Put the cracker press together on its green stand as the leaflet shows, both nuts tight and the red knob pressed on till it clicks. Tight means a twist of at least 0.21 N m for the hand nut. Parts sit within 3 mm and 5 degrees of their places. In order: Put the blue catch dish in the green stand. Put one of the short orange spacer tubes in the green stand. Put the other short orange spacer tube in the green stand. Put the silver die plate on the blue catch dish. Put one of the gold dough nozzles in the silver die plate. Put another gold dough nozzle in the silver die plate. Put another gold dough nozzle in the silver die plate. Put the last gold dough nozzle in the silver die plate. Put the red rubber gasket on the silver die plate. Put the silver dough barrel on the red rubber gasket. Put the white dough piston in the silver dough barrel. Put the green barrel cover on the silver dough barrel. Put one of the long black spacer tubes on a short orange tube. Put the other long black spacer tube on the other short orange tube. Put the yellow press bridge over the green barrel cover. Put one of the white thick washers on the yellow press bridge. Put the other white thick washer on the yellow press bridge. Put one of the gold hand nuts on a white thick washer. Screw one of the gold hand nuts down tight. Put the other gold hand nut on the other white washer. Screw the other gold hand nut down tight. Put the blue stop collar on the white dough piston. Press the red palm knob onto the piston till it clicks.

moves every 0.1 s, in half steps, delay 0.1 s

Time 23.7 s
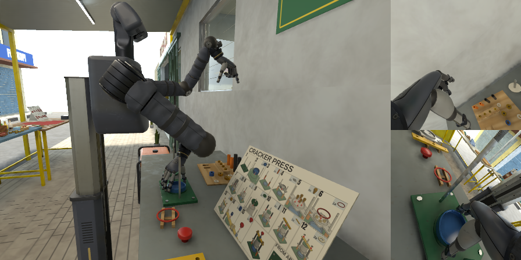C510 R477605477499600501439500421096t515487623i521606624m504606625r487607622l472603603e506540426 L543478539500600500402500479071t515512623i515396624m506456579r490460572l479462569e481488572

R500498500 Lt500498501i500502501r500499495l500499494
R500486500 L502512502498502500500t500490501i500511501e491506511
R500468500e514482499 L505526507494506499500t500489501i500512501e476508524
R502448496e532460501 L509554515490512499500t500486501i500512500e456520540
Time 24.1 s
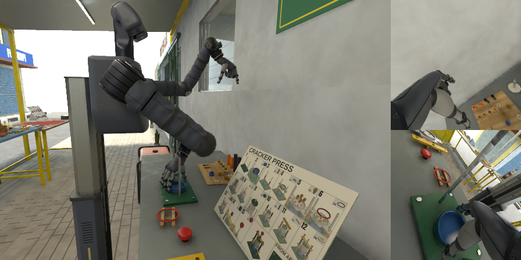C510 R477603477499600501439500421096t515487623i521606624m504606625r487607622l472603603e507540426 L544479539500600499402500479067t515510624i515400625m506457575r490460567l478461560e480488573

R503432492500502502500e542442498 L510582519488514497500i500510500e447542543
R505428488500508502500e541440490 L512600521486516499500t500495499i500511500e448562537
R510428481500512500500e540438482 L512606519484518498500t500498498i500511500
R513424471500516500500e537444468 L514606518484516498500t500492499i500511499
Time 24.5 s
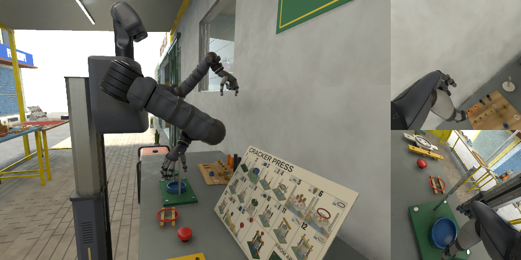C510 R478588476499600501436501423096t515487623i521606624m504606625r487607622l472603603e515529425 L546498543500599489400500491044t515496625i515417626m506457575r490460566l478461559e470496581

R516420463498520502500 L512604517486516499500t500489500i500505500e459570510
R519418454498524502500 L512606517486516501500t500489500i500505500
R524414444500530500500e526450420 L512606517486516501500t500494500i499500500
R528418437500536500500e526432406 L512606517486514501500t500494499i500510498m500500499r500500499
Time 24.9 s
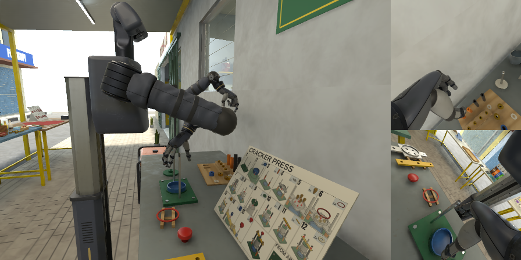C510 R482570467499600501424500435096t515487623i521606624m504606625r487607622l472603603e522518414 L549521547499598478400499504029t515485624i515426626m506457574r490460566l478461559e461511584

R529422433498538500500e516434399 L514606518486514501500t500501500i500501500m500499500r500501500
R529428431498538502500e502448396 L514606518488516501500t500496500m500499500r500500501
R529434431500538502500e489460392 L512606517488516501500t500489499i501509499m500500499r500500499l501500499
R531440433500538500500 L512606517488514501500t500499500i500499500m500501500r500499500l501500500
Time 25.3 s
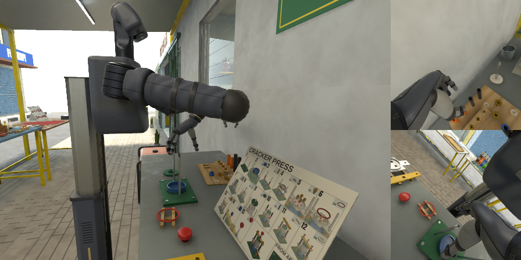C510 R488553452500600501409500459096t515487623i521606624m504606625r487607622l472603603e525505392 L552545550495595469401500516025t515482624i515428625m506456574r490460566l478461559e456521582

R531446433498538500500 L513606515488514503500t499500500
R529450431498538500500 L513606515488514503500t500503501m500500501r500500501
R529452431498538500500 L512606517488514503500
R529456433500538502500 L513598515490512503500
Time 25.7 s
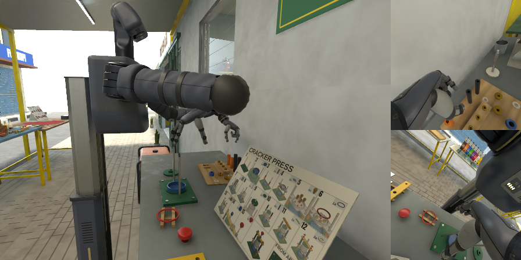C510 R495540437501600501401501487096t515487623i521606624m504606625r487607622l472603603e519497369 L554569554489591460404500527022t515479624i516427625m506457574r490460566l479461559e458529577

R531460433500538502500 L511584511494510501500
R529466431498536500500 L507564509496508502500
R529468433498536500500 L501546506
R529474435498538500500 L500526502500502500500
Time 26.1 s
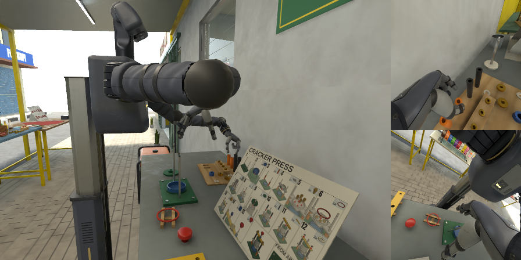C510 R502532422500600501401500516096t515487623i521606624m504606625r487607622l472603603e507492349 L556585556484588456406500534022t515479625i516427625m506457574r490460566l479461559e466533568

R526482436498536500500
R521496450500528500500
R516510465500520500500 L500500502500500500500
R508512481498510500500
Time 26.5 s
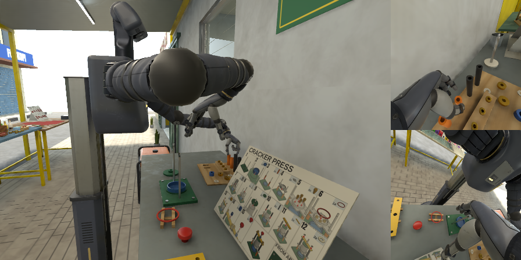C510 R507529409500600501408500540096t515487623i521606624m504606625r487607622l472603603e493490337 L556588556484588456406500535022t515479625i516427625m506457574r490460566l479461559e468533566

hold
hold
hold
hold
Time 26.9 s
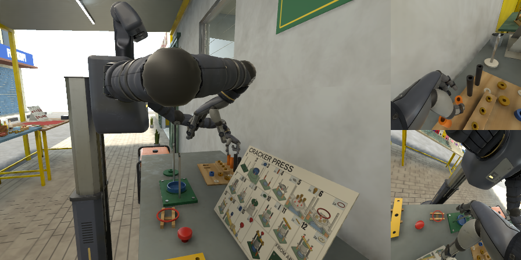C510 R508531408500600500409500542096t515487623i521606624m504606625r487607622l472603603e491490336 L556588556484588456406500535022t515479625i516427625m506457574r490460566l479461559e468533566

hold
hold
L502508500
L502518500
L502526498
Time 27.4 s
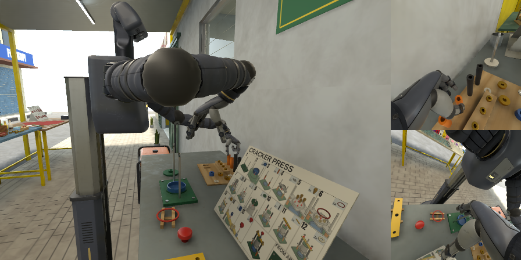C510 R508530408500600500409500542096t515487623i521606624m504606625r487607622l472603603e491490336 L556589556483588456406500535022t515479625i516427625m506457574r490460566l479461559e468533566

L500530498
L500528500
L500522500t500494500i500503500
R500500500 L500512500t500493500i500504500
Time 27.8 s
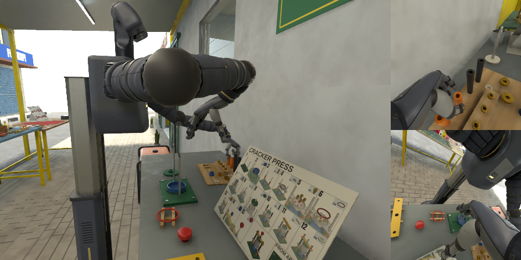C510 R508530408500600500409500542096t515487623i521606624m504606625r487607622l472603603e491490336 L557595556484588456406500535022t515479625i516427625m506457574r490460566l479461559e471534563

L500506500t500493499
L500502500t500494499i500504500
Lt500495500i500504500
Lt500497500
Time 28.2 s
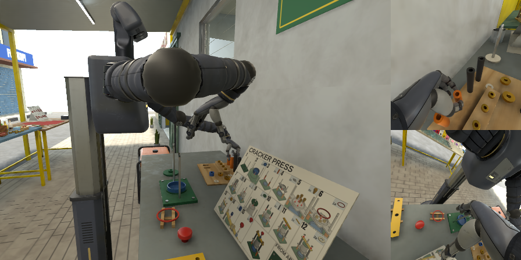C510 R508531408500600500409500542096t515487623i521606624m504606625r487607622l472603603e491490336 L557596556484588456406500535011t515471624i516432625m506457574r490460566l479461559e472534562

Lt500498500i500504500
Lt500496500i500504500
Li500504500
Lt500498499i500502499r500500499
L498498500t500494498i500507498m500500498r500500498l500500498
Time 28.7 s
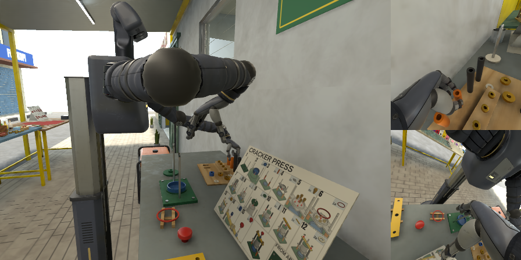C510 R508531408500600500409500542096t515487623i521606624m504606625r487607622l472603603e491490336 L557596556484588456406500535007t515468625i516435626m506457574r490460566l479461559e472534562

L498492500t501490496i501511496m500500497r500500497
L500482500i501510497m500500497r500500497l500500497
L500472500t501489497i502510497m500500497r500500497
L500466500m500500497r500500497l501499498
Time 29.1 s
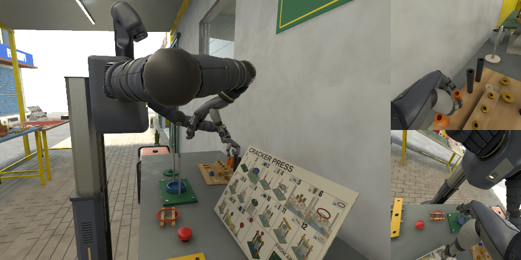C510 R508531408500600500409500542096t515487623i521606624m504606625r487607622l472603603e491490336 L557594556484588456406500535006t515468624i515436625m506456572r490460564l479461557e471534563

L500470500m500500497r500500497l501499498
L500476502m500500497r500500497l501499498
hold
L500496500m500500497r500499497l500500498
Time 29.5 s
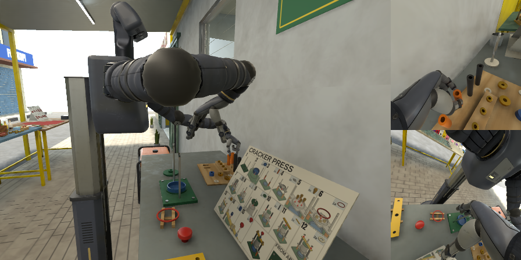C510 R508531408500600500409500542096t515487623i521606624m504606625r487607622l472603603e491490336 L557589556484588456406500535006t515467624i516436625m506456569r490460561l479460555e469533566

hold
Lm500500497l500500498
L498498498
L495486493m500499498r499499499l500499499
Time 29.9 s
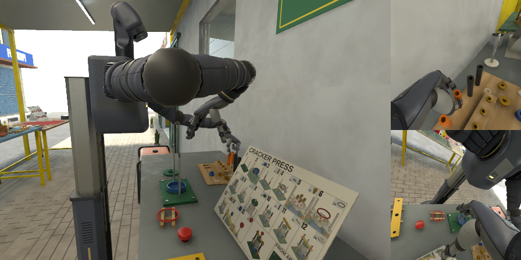C510 R508531408500600500409500542096t515487623i521606624m504606625r487607622l472603603e491490336 L557588556484588456406500535006t515467624i516436625m506456565r490459558l479460552e468533566

L489474487500502500500
L481462474500506500500e471500525
L470458461498510500500m500499499r500499499l500499499
L459454448498514500500
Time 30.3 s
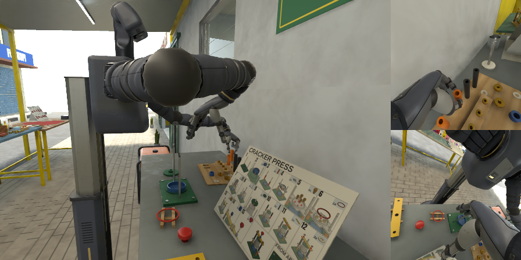C510 R508531408500600500409500542096t515487623i521606624m504606625r487607622l472603603e491490336 L554582553483588457407500537006t515467624i516436625m506455563r490458557l478459551e464534569

L452450437498516500500
L447450430498516500500
L445452428498518500500
L445454426498518500500
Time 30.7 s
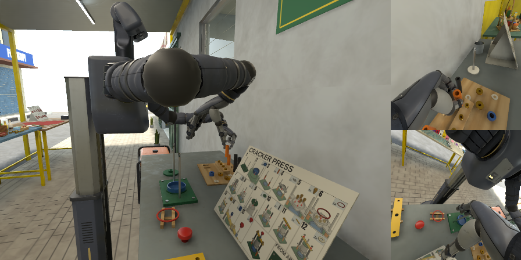C510 R508531408500600500409500542096t515487623i521606624m504606625r487607622l472603603e491491336 L544572539479588458412501547007t515467624i516436625m506455563r490458556l478458551e455535574

L445456426498518500500
L445458424498518500500
L445458424498518500500
L443460424498520502500
